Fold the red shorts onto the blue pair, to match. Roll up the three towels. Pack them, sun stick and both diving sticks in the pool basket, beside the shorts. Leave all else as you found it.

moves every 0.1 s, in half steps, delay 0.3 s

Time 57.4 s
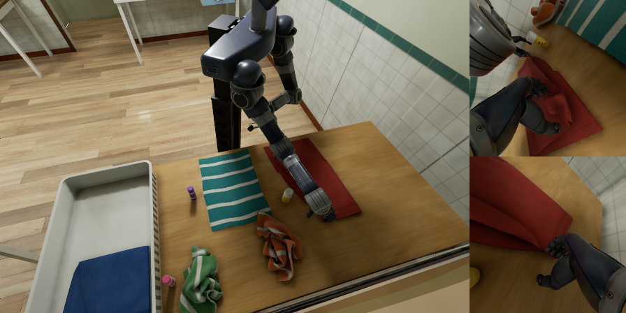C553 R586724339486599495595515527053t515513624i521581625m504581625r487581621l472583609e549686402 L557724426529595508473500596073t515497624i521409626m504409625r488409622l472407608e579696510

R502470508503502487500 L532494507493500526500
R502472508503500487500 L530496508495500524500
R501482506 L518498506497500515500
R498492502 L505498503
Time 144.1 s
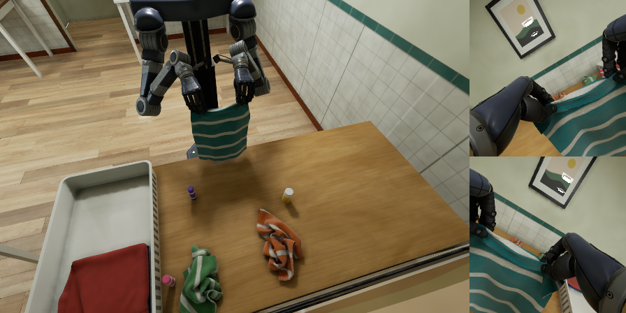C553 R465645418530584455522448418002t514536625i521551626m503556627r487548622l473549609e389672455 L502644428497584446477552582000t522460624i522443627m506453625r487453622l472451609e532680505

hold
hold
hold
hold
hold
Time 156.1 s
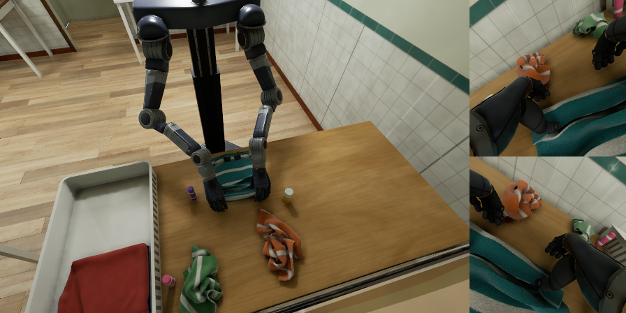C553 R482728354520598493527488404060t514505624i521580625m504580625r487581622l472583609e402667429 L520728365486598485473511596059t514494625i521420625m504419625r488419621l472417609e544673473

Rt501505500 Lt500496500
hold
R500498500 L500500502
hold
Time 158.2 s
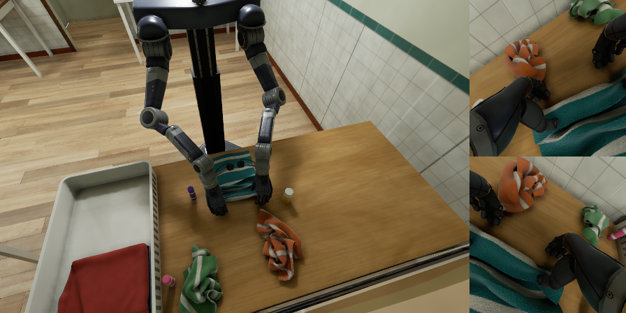C553 R483729352513598515526511404053t515513624i521580625m504580625r487581622l472583609e409659420 L520729363480598505474490596052t515487625i521420625m504419625r488419621l472417609e544665462

R500502502 L498500502
hold
R499502504 L499500504
R499502504
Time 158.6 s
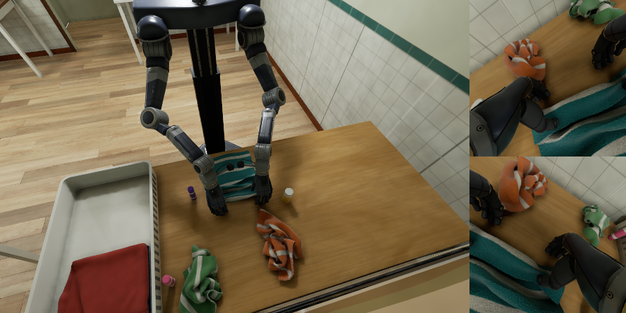C553 R483730352513598515526511404053t515513624i521580625m504580625r487581622l472583609e410659420 L520730363480598505474490596052t515487625i521420625m504419625r488419621l472417609e544665462

L500500502
hold
hold
Rt500501500i500499500r500499500 Li500501500m500501500r500501500
R498502502t500505500i500495500m500495500r500495500l500496500 Lt500495500i500505500m500505500r500505500l500504500
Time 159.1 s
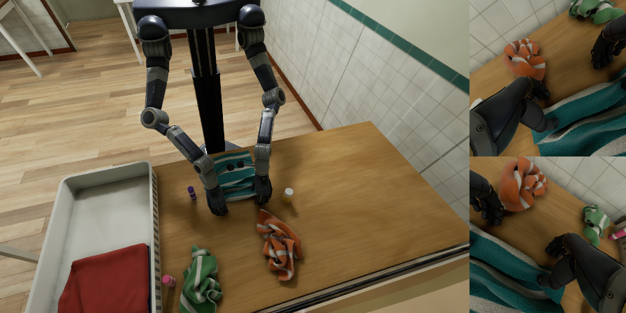C553 R483730353514598514526510404053t515513624i521580625m504580625r487581622l472583609e410659420 L520730363480598505474490596052t515487625i521420625m504420625r488419621l472417609e543665462

L500500500
R500502500t500505500i500495500r500495500l500496500 Lt500495500i500505500m500505500r500505500l500504500
Rt500504500i500495500m500496500r500494500l500496500 L500498500t500495500i500505500m500505500r500505500l500504500
R500502500t500504500i500495500m500496501r500495500l500496500 L500498498m500505500r500505500l500504500
R500502500t500504500i500495500m500496501r500494500l500496500 Lt500495500i500504500m500505500r500505500l500504500
R500502500t500504500i500495500m500496500r500494500l500496500 L502500500t500495500i500504500m500505500r500505500l500504500
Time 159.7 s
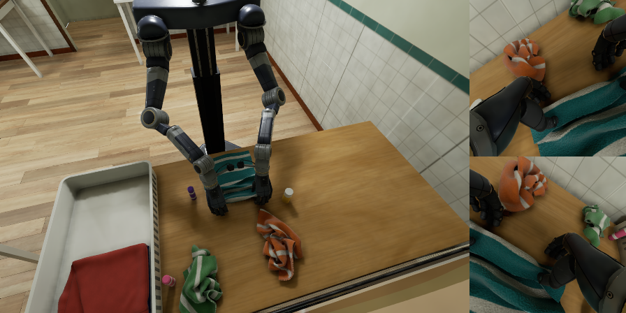C553 R483731352513598514526510404043t515517624i521575625m504576625r487575622l472578609e410659420 L520730363481598505474490596042t515482625i521426625m504426625r488425621l472421609e543665461

R500502500t500504500i500495500m500495500r500494500l500496500 L502500498t500494500i500504500m500505500r500505500l500505500
Rt500505500i500495500m500495500r500494500l500495500 Lt500494499i500504500m500505500r500505500l500505500
R500502500t500505500i500495500m500496500r500494500l500495500 L500498500t500494499i500504500m500505500r500505500l500505500
Rt500505500i500495500m500496500r500494500l500495500 L500500500t500494500i500504500m500505500r500505500l500505500
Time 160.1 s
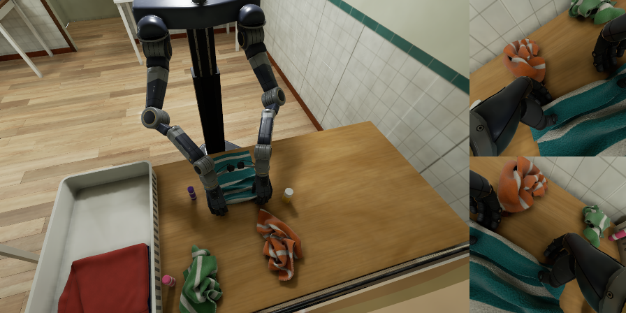C553 R483731351514598514526510404033t515521624i521568625m504571625r487567622l472573609e411659420 L520731362480598505474490596031t515477625i521431625m504432625r488431621l472427609e543665460

R500500500t500506500i500495500m500496501r500494500l500494500 L500500498i501505500m500505500r500505500l500505500
R500500498t500506500i500495500m500496501r500494500l500494500 L500502498t500496500i501505500m500505500r500505500l500506500
R500502498t500507500i500495500m500495500r500494500l500494500 Lt500494500i500505500m500506500r500505500l500506500
Rt500507500i500495500m500494500r500494500l501494500 L500502500t500493499i500505500m500506499r500505500l500506500
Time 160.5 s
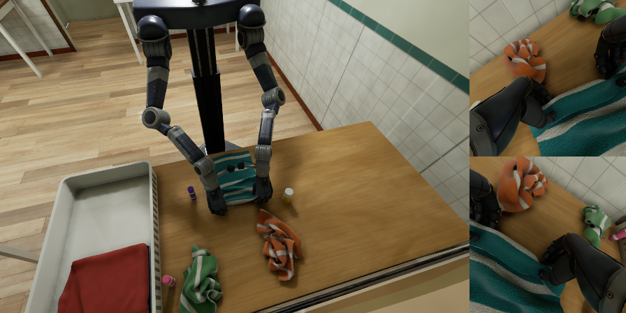C553 R483731351513598515526511404023t515525625i521562625m504565625r487560622l472567609e412658419 L520730361480598505474490596019t515471625i521436625m504438625r488438622l472433609e543664460

R500502500t499507499i500495500m500495500r500494499l501494500 L500502498t500492499i500505500m500507499r500505500l500506500
R500502498t499509499i500494500m500495500r500494499l500494500 Lt500496499i500505500m500507499r500505500l501506500
R500504498t500503499i500494499m500494499l500494500 L502504500i500506500m500507499r500505500l501506500
R500504498i500493498m500493499l500494500 L502504500i500506500m501507499r500505500l500506500
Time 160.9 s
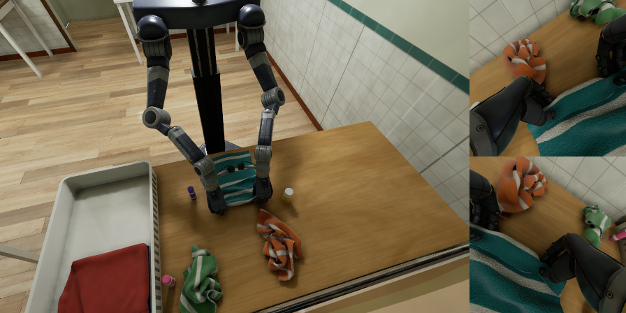C553 R484731350513598515526511404013t516530625i521556626m504559626r487552622l472559610e412658419 L520731361480598505474490596012t515470625i521442626m504443626r488444622l472441609e542664459

R500504498m500493499l500495500 L500504500i500507499m501508499r500506500l500505500
Rm500493499 Lt499493499i500505499m501503499
Ri500497499m500493499 L500504502t501480495i499508497m500506497
Rt500513497m500497498 Lt502468489i498513494m501509495
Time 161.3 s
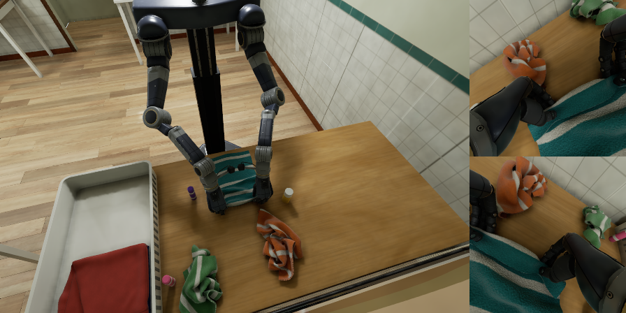C553 R484731350514598515526511404009t515528626i521550625m504555626r487548621l472551610e413658419 L521731360480598504474490596009t516471626i521447626m504448627r488450622l472449610e542663458

Rt501525492i499492496m501494496 Lt503462484i498517492m501511494
R498504502t503536486i498486493m501491494
Rt503538485i498485493m501489495
Lm500511494
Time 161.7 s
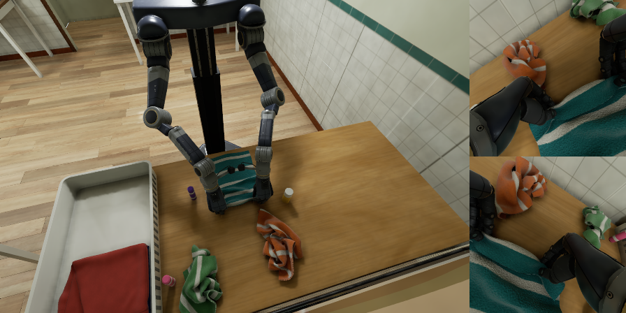C553 R484731349514598515526511404008t516528625i521549625m504553626r487547621l472549610e413658419 L521731359480598505474490596002t516467625i520450625m504450626r488453622l472451610e542663458

Lt503465484i499519491
Rt504536484i499486493
R496498501493500497500i499485493m501492496 L503496503495500497500m501512494
R496488499485500495500 L502484502487500495500
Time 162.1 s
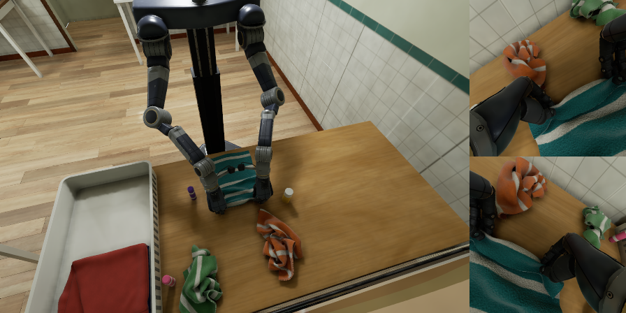C553 R484730349514598515526511404002t515531625i520547624m504549624r487547621l472549610e413657419 L521731359480598504474490596002t516466625i520450626m504450626r488453622l472451610e542663458

R496480501480500494500 L503476503482500494500
R497476505478500493500 L501476506480500494500t503464484
R496480509476500493500m499491496 L500480510478500493500
R495486513476500493500 L499484515476500493500
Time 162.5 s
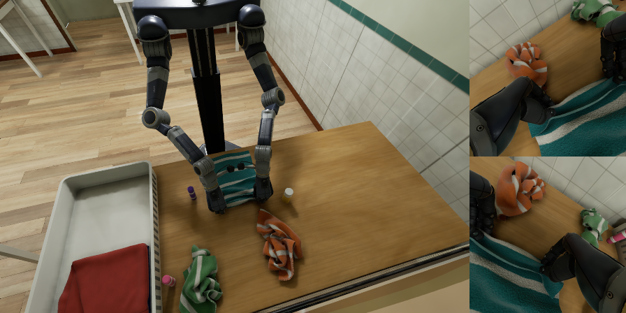C553 R484729349516598507527503404002t515532625i520547624m505550625r487547621l472549610e409660421 L521729359483598498474497596001t516466625i520450626m502451626r488453622l472451610e544666462

R494490518476500495500 L496490519474500493500
R493492522474500493500t504536484 L494492522474500493500
R493494522476500493500i499484492e484538547 L495494524476500495500
R493496522478500494500t504536484e490534547 L495496524478500494500
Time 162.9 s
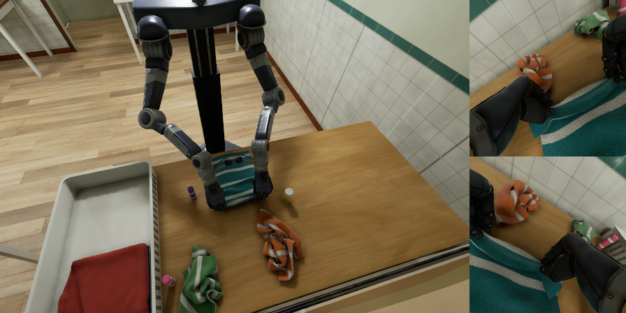C553 R483725350521597490526484405001t515532625i520547624m503549625r487547621l472549610e402667428 L521725360488597481474515595001t516465625i521449626m502450626r488453622l472451610e544673472

R493500524478500494500m502490495e495536554 L493500524480500494500
R491502526480502494500 L493504526480500494500
R492504528481500496500t504536484 L492506528480500494500
R492506530481500496500 L494506530480500494500
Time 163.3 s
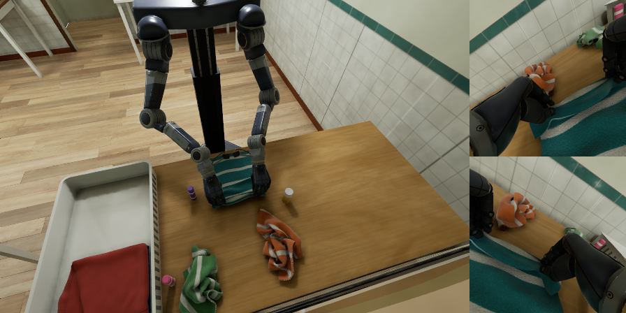C553 R482724354526593473525466409001t515532625i521547625m503550626r487547621l472549610e399675440 L520723364492593464475533591000t516465625i521448626m501450626r488453622l472451610e539680484

R492506528480500494500 L494506530480500494500
R491508526480500494500 L494506528481500496500
R491508524483500496500 L493506524483500496500
R494508520485500497500e513512542 L496508519487500495500
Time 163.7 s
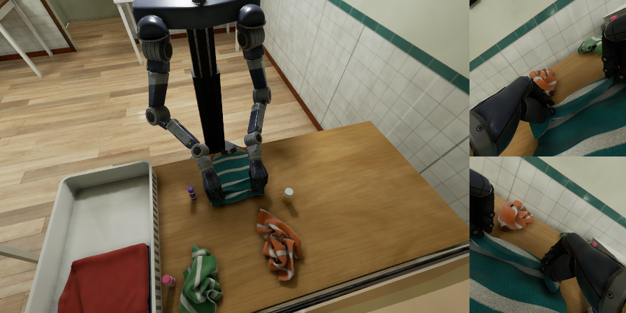C553 R481725360529587460523453415001t515533625i521548625m502550626r487547621l472549610e401683456 L518725370496587451477547585000t516465625i521448626m501450627r488453622l472451610e529686496

R493508516487500499500e505504523 L498508517489500496500
R495510515489500498500e502502518 L498508517489498496500
R495510515487502497500e496502511 L498510517489498496500
R493510516487502497500 L498510517487500497500e506500511
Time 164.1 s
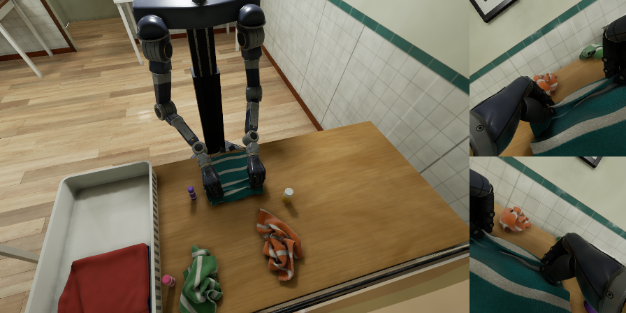C553 R480726364532580449521442422001t515533625i521548625m502550626r487547621l472549610e405686467 L517726374498581441479558579000t516464625i521448626m501450627r488453622l472451610e521687502

R495510513489500496500 L497508515487500497500e512500508
R498506509 L498504509
R499504504498500500500 L498502502498502498500
R498504502 Li498522490
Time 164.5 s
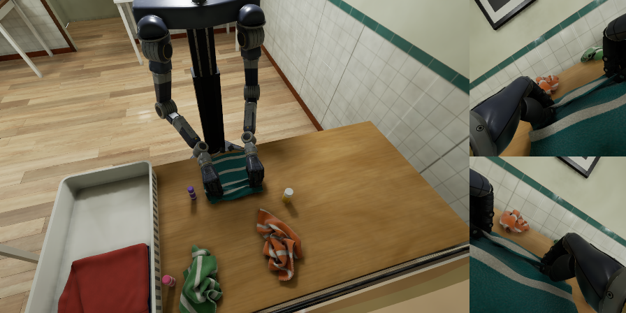C553 R479728367533574442519435427001t515533625i521548625m502551626r487548621l472549610e404687469 L516728377501575434480565573000t516464625i521448626m501450627r488453622l472451610e521688505

hold
hold
R498498500509500502500t503534486i498485493m503490495r500500501l500501500 L502496500506498501500t502468485i497520491m503511494r500499500l500499500
R498492502513498503500t502519493i500498499m502501498r499509502l499506501 L500490500511498504500t500484493i499506497m502500498r499494501l498494501
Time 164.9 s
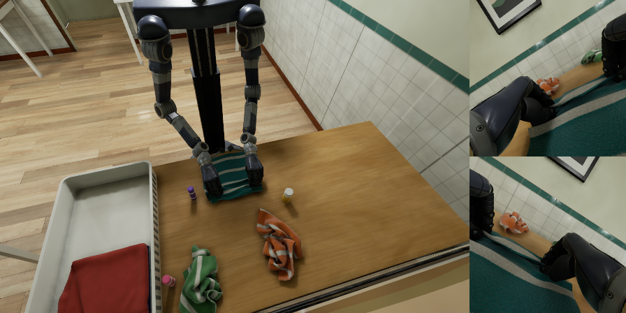C553 R479729367534573441519433429001t515533625i521548625m502551626r487548621l472549610e403687469 L516729378501573432481567572000t516464625i521447626m501450627r488453622l472451610e521688506

R498492502513500503500t500495499i500521503m502519500r498524502l498524501 L500488500513500503500t498509499i499485500m501482500r498474502l497480502
R498492500513500503500t499480500i499527501m501523500r500532501l500527500 L500490500511500504500t498522500i499475500m501475499r499472500l500472500
R500492498511500504500t499474500i499525499m501524499r500522499l501521499 L500492500511500504500t498525500i499476499m502474499
R502490500511500502500t499483500i499515498m501513499r502509498e500498492 L498492500513500503500t499517500i499484499m502485499r502492498
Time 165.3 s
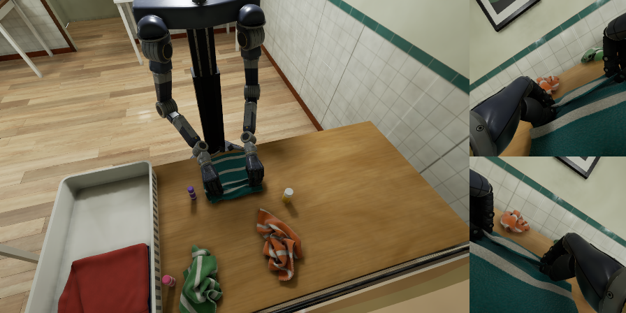C553 R478728367533577445521438425003t516535625i522551626m503555626r487553623l471553610e406687472 L516728378500577436479562575002t517464625i522447626m501447627r487449623l471447610e520688506

R500494500513500503500t500490499i500507499r501502498l501507499e497498486 L500494500513500503500t499511499i499494499r501493499l501493499
R502496502513498503500m500501500 L500498500513500503500i500498500e508498488
R500496500513500503500t500495500 L500498498513502503500t499506500
R500496500513500503500 L498498498513502503500m500501500
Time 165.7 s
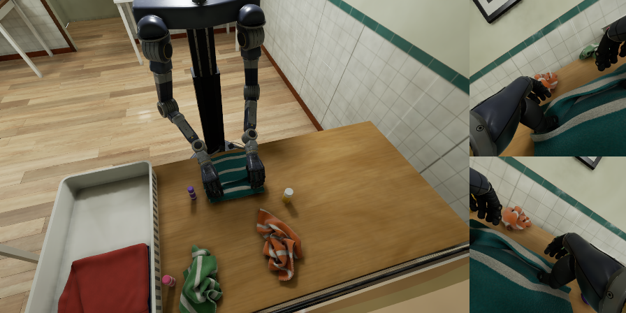C553 R478727367531583453522446419049t515515624i521579625m504580625r487580622l471579610e406687471 L516726378498583444477554581049t515485624i521421625m504420626r487424622l472421610e521688504

R500498500513500503500t499498500 L500498500513500503500t500503500
R500498500513500503500t499501500 L498498500513500503500t500501500
R500496500513500503500t500503500 L500498500513500503500
R500496498513500503500 L500498500513500503500t500499501
